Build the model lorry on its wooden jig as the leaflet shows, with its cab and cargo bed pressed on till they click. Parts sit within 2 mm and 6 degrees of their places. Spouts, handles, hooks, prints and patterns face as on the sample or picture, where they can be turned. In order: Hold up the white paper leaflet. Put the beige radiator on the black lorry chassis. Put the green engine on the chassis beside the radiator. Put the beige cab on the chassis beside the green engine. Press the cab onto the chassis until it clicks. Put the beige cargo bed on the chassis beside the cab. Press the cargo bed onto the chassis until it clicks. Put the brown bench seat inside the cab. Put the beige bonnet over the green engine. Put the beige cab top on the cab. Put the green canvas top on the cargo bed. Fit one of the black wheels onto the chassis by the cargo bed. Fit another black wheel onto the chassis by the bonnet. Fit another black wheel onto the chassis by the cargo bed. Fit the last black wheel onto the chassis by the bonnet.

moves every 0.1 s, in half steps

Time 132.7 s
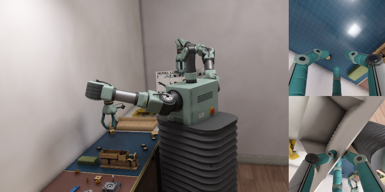C513 R568574770498597474492474404000t500492646i505505646m495505646e616539736 L438633641500600500578500437039t500528646i524486646m476486646e436559571

hold
L493506511500494500500
L484516529500484502500
L474528561501468502500
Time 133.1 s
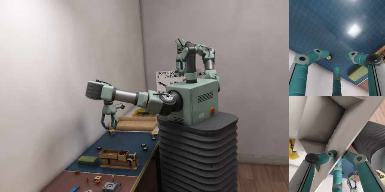C513 R569573769498597474492474404000t500492646i505505646m495505646e616539736 L437634643500600500581500441039t500528646i524486646m476486646e436560573

L471536590503452505500
L472538619503436505500
L475540638504426507500
L480538650504420507500
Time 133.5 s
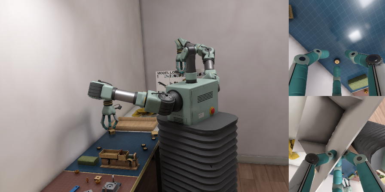C513 R568574770498597474492474404000t500492646i505505646m495505646e616539736 L432641662497600500596503471039t500528646i524486646m476486646e435563590

L485540655506416508500
L488540658506414508500
L491542657509414506500
L494544651509418506500
